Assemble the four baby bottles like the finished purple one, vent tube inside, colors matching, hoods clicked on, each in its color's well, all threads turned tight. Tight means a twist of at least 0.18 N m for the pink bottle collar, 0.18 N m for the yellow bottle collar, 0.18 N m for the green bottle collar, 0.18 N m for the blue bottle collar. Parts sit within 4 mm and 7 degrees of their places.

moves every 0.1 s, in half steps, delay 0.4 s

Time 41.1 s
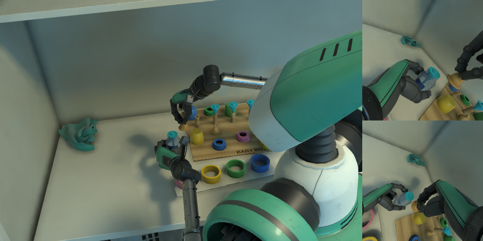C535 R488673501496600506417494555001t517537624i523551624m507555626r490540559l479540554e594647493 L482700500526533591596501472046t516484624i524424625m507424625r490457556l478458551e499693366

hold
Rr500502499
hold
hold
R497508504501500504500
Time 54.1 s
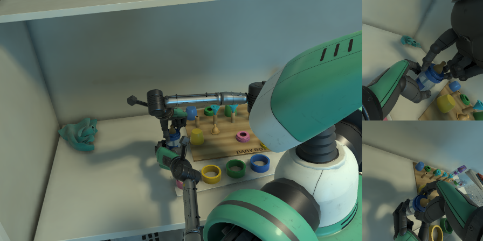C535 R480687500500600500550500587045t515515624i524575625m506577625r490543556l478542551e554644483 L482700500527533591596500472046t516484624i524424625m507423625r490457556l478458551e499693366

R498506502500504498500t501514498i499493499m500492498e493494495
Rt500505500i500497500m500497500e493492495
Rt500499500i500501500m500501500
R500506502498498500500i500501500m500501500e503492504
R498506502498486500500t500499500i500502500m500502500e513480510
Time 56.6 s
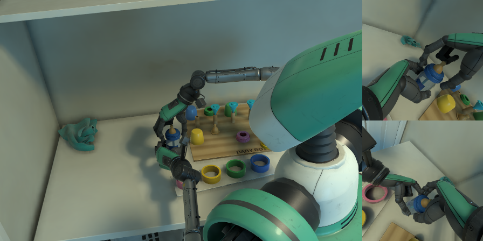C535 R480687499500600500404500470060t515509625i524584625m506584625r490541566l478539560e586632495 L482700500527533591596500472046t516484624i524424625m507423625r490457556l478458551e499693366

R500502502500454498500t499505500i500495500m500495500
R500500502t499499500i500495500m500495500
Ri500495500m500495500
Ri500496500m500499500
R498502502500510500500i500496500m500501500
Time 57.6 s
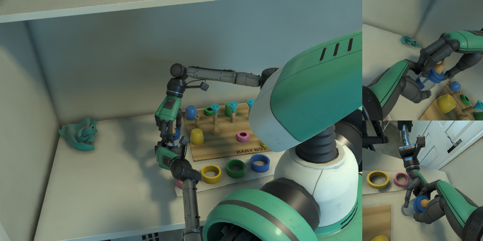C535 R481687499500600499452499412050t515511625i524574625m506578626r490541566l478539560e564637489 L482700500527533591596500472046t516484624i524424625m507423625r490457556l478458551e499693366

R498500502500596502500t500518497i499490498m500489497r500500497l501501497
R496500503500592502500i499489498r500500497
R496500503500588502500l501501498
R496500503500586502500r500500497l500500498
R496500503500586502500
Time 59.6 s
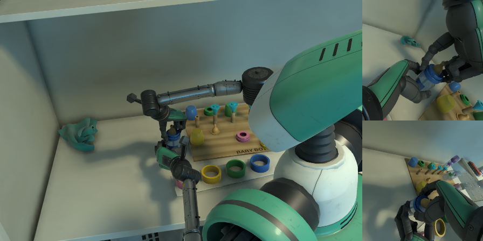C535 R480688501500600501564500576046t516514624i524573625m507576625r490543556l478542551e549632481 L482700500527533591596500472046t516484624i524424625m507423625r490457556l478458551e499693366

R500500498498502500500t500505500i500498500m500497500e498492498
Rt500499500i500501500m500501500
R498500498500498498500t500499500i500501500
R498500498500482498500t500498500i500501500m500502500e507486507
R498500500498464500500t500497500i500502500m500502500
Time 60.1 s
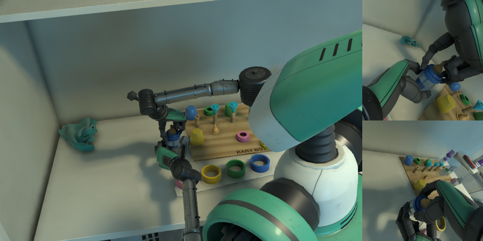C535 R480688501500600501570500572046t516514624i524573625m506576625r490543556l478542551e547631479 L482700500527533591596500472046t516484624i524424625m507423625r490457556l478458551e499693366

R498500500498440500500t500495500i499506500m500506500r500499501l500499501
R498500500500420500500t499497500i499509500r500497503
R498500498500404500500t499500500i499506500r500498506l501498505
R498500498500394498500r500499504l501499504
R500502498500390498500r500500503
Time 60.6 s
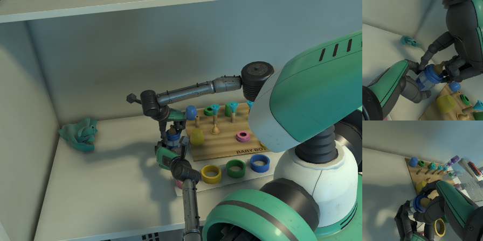C535 R480688501500600500556500583053t516510625i525577626m506580626r490543556l478542551e549627481 L482700500527533591596500472046t516484624i524424625m507423625r490457556l478458551e499693366

R500502498500388500500m500499500r500500502l501499503e593496532
R500500498500388500500r500500502
R502500498498390500500r500500502l500499503
R502502500498398500500r500500502e562504510
R500500500498408500500r500500502
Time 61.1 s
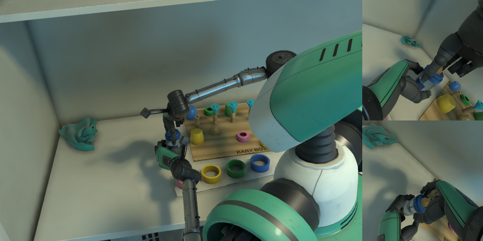C535 R479688500501600500467500594060t515509624i523584626m506584626r490540562l479540556e568625492 L482700500527533591596500472046t516484624i524424625m507423625r490457556l478458551e499693366

R500500502498414500500r500500502l500501501
R501502504498418500500
R501500504498420502500
R500500502500416500500e477542497
R502502502500408500500
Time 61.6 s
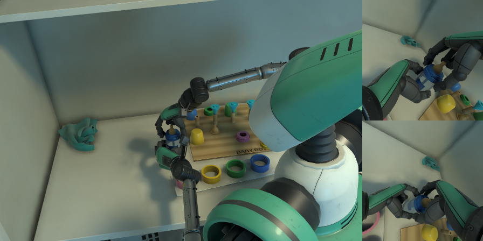C535 R480688499501600500404501529059t515510624i523584626m506584626r490540565l478538559e586625495 L482700500527533591596501472046t516484624i524424625m507423625r490457556l478458551e499693366

R502504502500402498500
R503504504500394498500
R500500502500398500500t500505500i500496500m500494500
R500500502498416500500
R500500502500444498500t500505500i500495500m500494500
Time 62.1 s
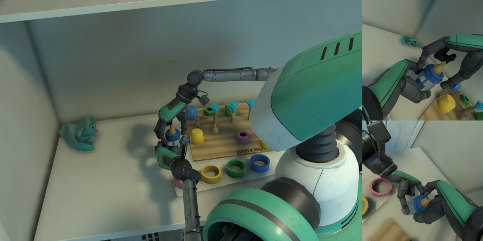C535 R481688499500600500412500452059t515510624i523584626m506584626r490540566l478539560e583633495 L482700500526533591596501472046t516484624i524424625m507423625r490457556l478458551e499693366

R500500502502474498500t499499500i500495500m500494500
Rt499499500i500495500m500499500
Ri500494500m500499499
R500502502502506500500i500494500
R498502500500520500500t499501500i500499500m500498499
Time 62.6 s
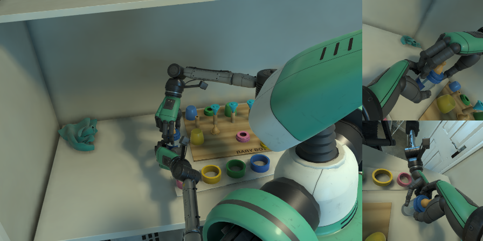C535 R481688499499600499466499406051t516512625i523579626m506578626r490540566l478539560e560636488 L482700500527533591596500472046t516484624i524424625m507423625r490457556l478458551e499693366

R498502502500542500500t500510499i500497499m500495499r500500499l501500499
R498502502500566500500t501518498i499493498m500491498r500500497l501500497e579498532
R498500502500586500500t502523496i499490498m499489497
R498500502500598502500i499490498r500500497l501500497
R496500503500600502500t502522496i499488498m499487497r500500497l500500498
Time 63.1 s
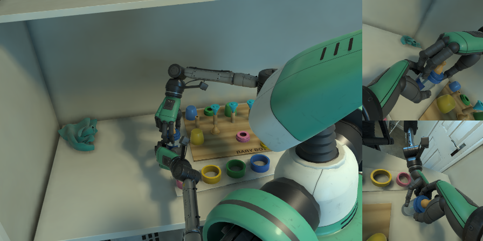C535 R481688499500600500457500410049t515511625i524574626m506577625r490540566l478539560e562637488 L482700500527533591596500472046t516484624i524424625m507423625r490457556l478458551e499693366

R496498503500594502500l500500498e560470510
R496498503500588502500r500500497l500500498
R496498503500584502500t502521496l500501498
R498498502500582502500r500501497l500501498
R498498502500584502500
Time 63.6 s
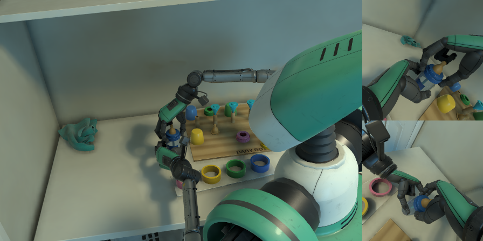C535 R480688499501600500405501469045t515515624i524574625m506576625r490540561l479539556e583635495 L482700500527533591596501472046t516484624i524424625m507423625r490457556l478458551e499693366

R497498504500594500500t503521496m500486496r500501498l500501498
R497498504500604500500
R497498504502612500500
R499498504502614500500i498487497r499501499l500501499e413498481
R499498504502612500500
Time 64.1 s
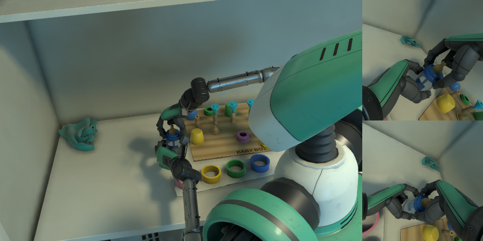C535 R480688499500600499410500544045t515515624i524574626m506576626r490541558l479541553e588629496 L482700501527533591596501472046t516484624i524424625m507423625r490457556l478458551e499693366

R501498504502612498500e404504464
R501498504500612498500r500502499
R502498502500610498500
R504498499500594498500e423504454
R504498499500572498500t507522496i498489497e438484460
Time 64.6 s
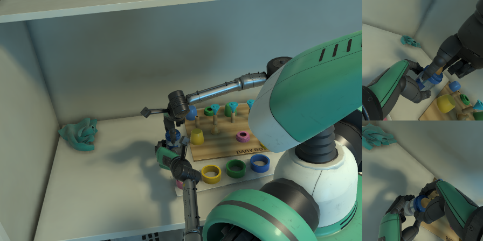C535 R480689500499600500490500599045t516515624i524573626m506576625r490542556l478542551e569630492 L482700500527533591596501472046t516484624i524424625m507423625r490457556l478458551e499693366

R502498500502544498500t511522497i498490498 Li498522494m498522493
Rt513522497
Rt515522497m498485496 L494514501
hold
Rt513518498i498493499m498488497
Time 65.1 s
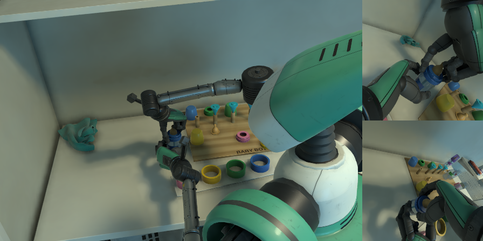C535 R480689501499600500565500576044t508515624i525571625m507577625r490543556l478542551e549631481 L482700500528533590596500470046t514485624i524425625m507424626r490457556l478458551e498693366

R500498498t504507500i499497500m499495499
Rt498500500i500501500m500501500e496488497 Lt505454483
Rt498499500
R500498500t499499500i500501500m500501500
R502498500t499498500i499501500m500502500
Rt500496500i499505500m500505500r500499501l500500501
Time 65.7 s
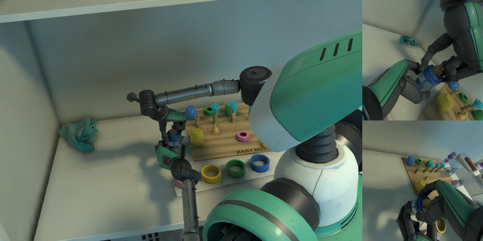C535 R480688501500600501567499574045t510514624i525571626m507577626r490543556l478542551e547630480 L482700500528533590595500470046t514485624i525425625m507423626r490457556l478458551e498693366

Rt503495500i499511499m499506499r500498504l500498503
R498490500t504498500i498510499m499503499l500499503
R498468500t505497500i499508500m499503500r500499507l501499504e500468498
R501442504498498500500t503499500r500499505l501497504e504442499
R501416510498494500500t502499500i500501500r500499504l501498504e508424497
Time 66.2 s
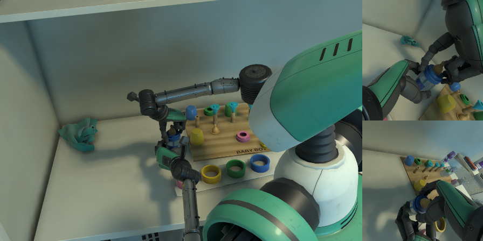C535 R480688501500600501568499573055t509510624i525577626m508582626r490543556l478542551e547629479 L482700500527533590596501471046t516484624i525424625m507424626r490457556l478458551e498693366

R505410520498488498500t501500500r500500502e511420494
R506426533498478498500r500500502l501500502e522434501
R510450545497468496500
R513470551499464496500l500500501
R513484553499462496500
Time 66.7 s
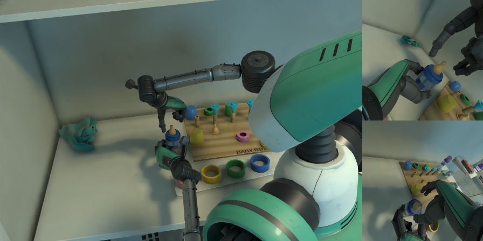C535 R480677501500600500566500575064t514507624i524587625m507586626r490540564l479539557e548618479 L482700500527533590596501472046t516484624i525424625m507424626r490457556l478458551e499693366

R511492555497462496500
R512498557499462496500
R511504555499460496500
R511508555499460496500
R513512555499462496500
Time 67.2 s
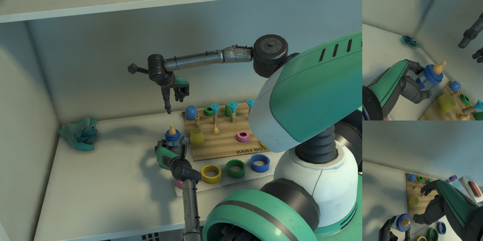C535 R484664514503600499540500592064t514507624i524586625m506586626r490540566l479539559e556608482 L482700500527533590596501472046t516484624i525424625m506424626r490457556l478458551e499693366

R513516555500462498500
R511518555500462498500
R511520555501462496500
R513524555501462496500
R513528553502460498500
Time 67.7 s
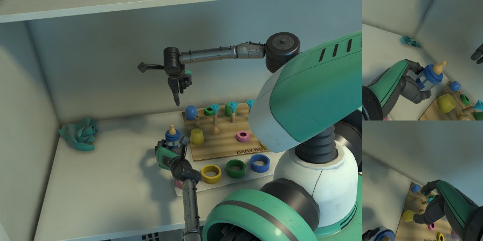C535 R487665528507600500505500600064t514507624i524586625m506586626r490540566l479539559e566609488 L482700500527533590596501472046t516484624i525424625m506424626r490457556l478458551e499693366

R513528555502460498500
R513532555501462496500
R513536553501462496500e517516506
R513542553502462498500
R513544555504462497500
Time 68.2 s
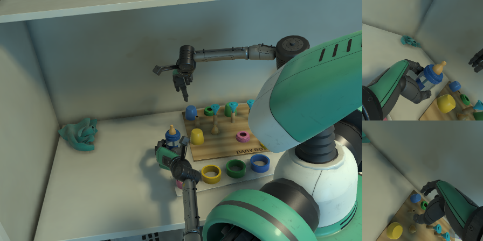C535 R490671541510600503472500596064t514507624i524586625m506586626r490540566l479539559e575614492 L482700500527533590596501472046t516484624i525424625m506424626r490457556l478458551e499693366

R513556553504462497500
R511566551502462498500 Li496523494
R510570543502468498500
R506562527502480500500
R502544514
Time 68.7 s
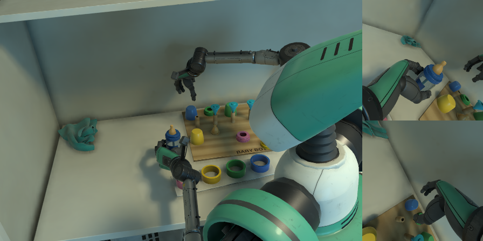C535 R494680556511599508440500580064t514507624i524586625m506586626r490540566l479539559e579620494 L482700500526533591596501472046t516484624i525424625m506423626r490457556l478458551e499693366

R501522504500498500500
hold
hold
hold
hold
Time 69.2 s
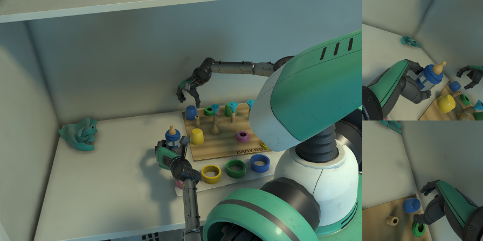C535 R496696565510599512424500564064t514507624i524586625m506586626r490540566l479539559e576631494 L482700500526533591596501472046t516484624i524424625m506424626r490457556l478458551e499693366

R498510502
R498522502
R500534502
R500542502t501503500i500497500m500497499
R498544502t501506500i500494500m500495499
R498538500m500495500 Lt502455484
R500524500t500505500i500495500m500495500
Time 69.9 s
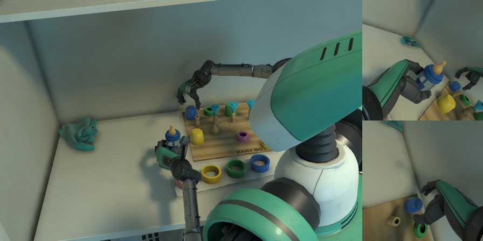C535 R496699565510599512423500564064t514507624i524586625m506586626r490540566l479539559e575632493 L482700500526533591596501472046t516484624i524424625m506424626r490457556l478458551e499693366

Rt500504500i500495500m500496500
Rt500504500i500495500m500495500
Rt500504500i500495500m500495500
Rt500504500i500496500m500496500
Rt500499500i500496500m500501500
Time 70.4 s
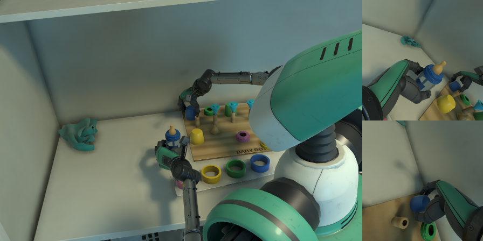C535 R496708565510599512423500564051t515513624i524580625m506580625r490540566l479539559e573637492 L482700500526533591596501472046t516484624i524424625m506424626r490457556l478458551e499693366

Ri500496500m500501500
Rt500504500i500499500m500498500
R498498502t501515498i499497499m500493498r500500498l500501498
R498478500t501523496i499493499m500490498r500500497l501500497
R497454496t501522495i499490498m500490497l501501497e515468508
R496430484500498500500t501521495i499488498m499488497r500500497l501501497e528452510
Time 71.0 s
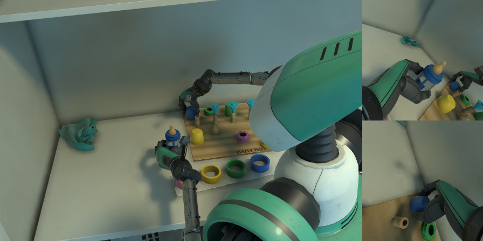C535 R496708565510599512423500564045t515515624i524573625m506577625r490540566l479539559e573637492 L482700500526533591596501472046t516484624i524424625m506424626r490457556l478458551e499693366

R492416469m499487497r500500497e536448509
R487414451500498500500l500500498e541448507
R483422436t501520496r500500497l500500498e535456505 Lt501455484
R482432424500496500500e531462504
R479438416m500490497r500501497l500501498e524466501
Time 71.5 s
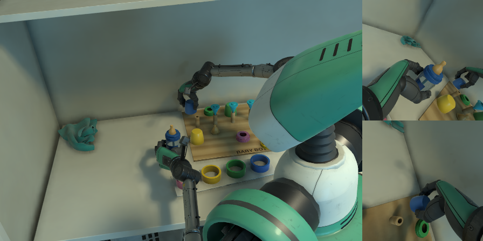C535 R496697563510599512423500564038t515520624i524572625m506574625r490540562l479540555e576631494 L482700500526533591596501472046t516484624i524424625m506424626r490457556l478458551e499693366

R476448410498496498500e516464496
R476454408498496498500
R475462404498496500500t501521495r500501499l500501499
R475468402498496500500
R473470403498496500500
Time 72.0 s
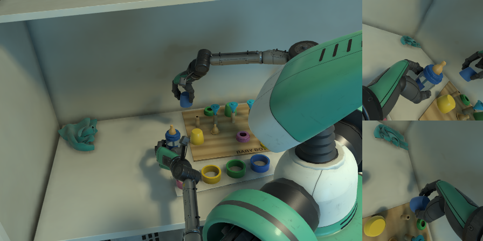C535 R491677544509599513422499562038t515519624i523571625m506573625r490541558l479540552e586620495 L482700500526533591596501472046t516484624i524424625m506424626r490457556l478458551e499693366

R475476400500494498500r499501499e485478494 Le502504498
R475484402e481478492
R478490412498496500500e479482493
R481500434
R489506459
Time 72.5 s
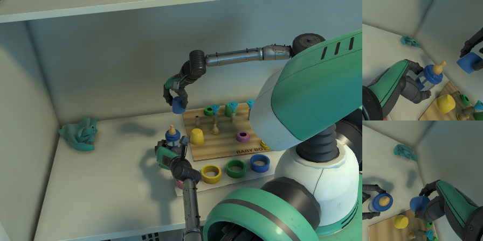C535 R485668518509599513419499559037t515520624i523571625m506573625r490542557l478542551e587614494 L482700500526533591596501472046t515484624i524424625m506424626r490457556l478458551e499692366

R493510479
R497504494
hold
hold
hold
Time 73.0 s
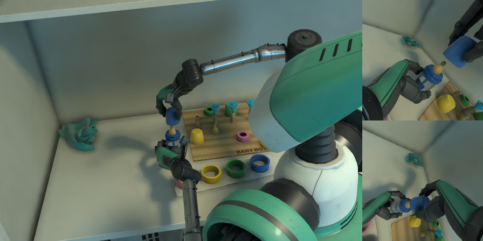C535 R481667499508599513418499557037t515520624i523571625m506573625r490542556l478542551e582610492 L482700500526533591596501472046t515484624i524424625m506424626r490457556l478458551e499693366

R498512498506498501500
R497524494514498502500
R497532490519500504500
R496534488519500506500
R497532490517500504500
R497526494512500502500
R498520498e494500499
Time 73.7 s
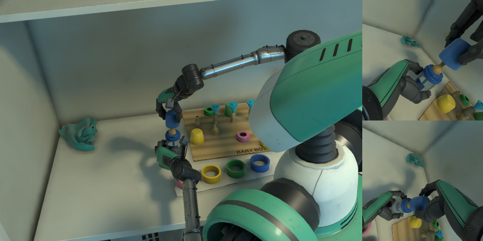C535 R481669499508598518417496556037t515520624i523571625m506573625r490542556l478542551e581610493 L482700500526533591596501472046t515484624i524424625m506424626r490457556l478458551e499693366

R498518502502500502500
R497508506
R497504510
R497500510496500499500
R499502510492500497500
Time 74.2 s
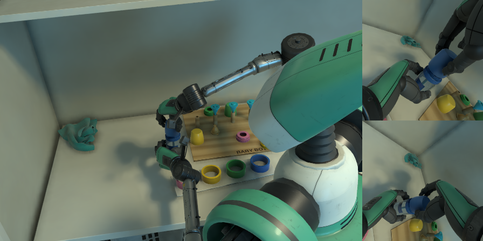C535 R480677497505595530418487555039t515518624i524572625m506574625r490542556l478542551e578612492 L482700500526533591596501472046t515484624i524424625m506424626r490457556l478458551e499693366

R497504510486500498500
R498504512482500498500
R498502512481500496500
R497502510483500496500
R499504504488500498500 Lt500455484
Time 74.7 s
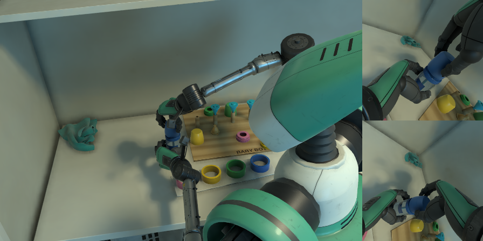C535 R480678498505596528418488555040t515518624i524572625m506574625r490542556l478542551e579613493 L482700501526533591596501472046t515484624i524424625m506423626r490457556l478458551e499693366

R500504498
hold
hold
hold
R498508500t502535489i498483495m500483494
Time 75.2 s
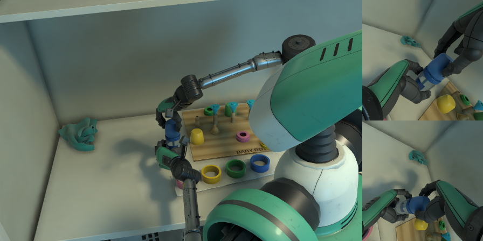C535 R480679500508599513418499557040t515518624i524572625m506574625r490542556l478542551e579614493 L482700501526533591596501472046t515484624i524424625m506423626r490457556l478458551e499693366

R498516500t505548480i497476492m499476490
R500520502t505549479m499475490
R500526502t506550479i498475492m499475490
R501532504i498475492
R501538504t507550478
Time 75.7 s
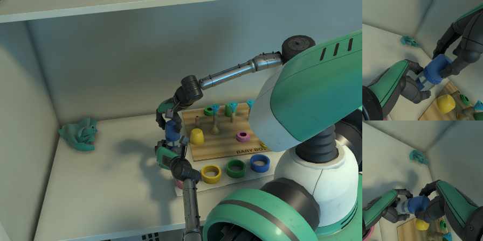C535 R479680499508599513418499557040t515518624i524571625m506574625r490542556l478542551e579614493 L482700501526533591596501472046t515484624i524424625m506423626r490457556l478458551e499693366

R501538504 Li498524494m500523492
hold
hold
hold
R503526504e498502500
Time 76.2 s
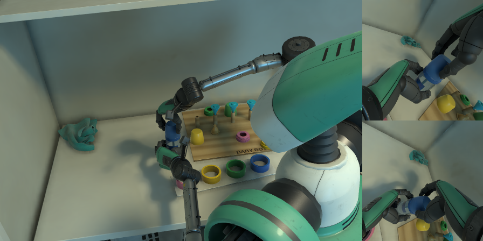C535 R479680499507599513418498557039t513518624i524570625m506574625r490542556l478542551e579615493 L482700500526533591596501472046t515484624i524423625m506423626r490457556l478458551e499693367

R503514504e502496500
R501504504
R500496502
R500494502
hold
hold
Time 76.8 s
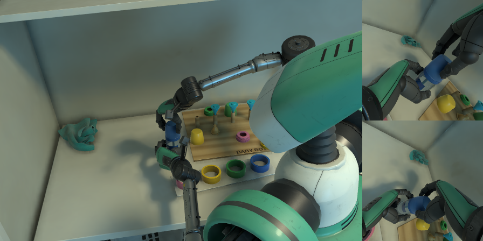C535 R479680499508599513418499557039t513518624i524570625m506574625r490542556l478542551e579614493 L482700500526533591596500472046t515484624i525424626m507423626r490457556l478458551e499693367

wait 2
Rt502527493i498487497m500487496
R498498500t499500500i500499500m500499500
Rt500499500i500501500m500501500
Rt500499500i500502500m500502500
Rt500499500i500502500m500502500 Lt501455484
Rt500499500i500503500m500502500
Rt501494500i500508500m500507500r500500503l501498502
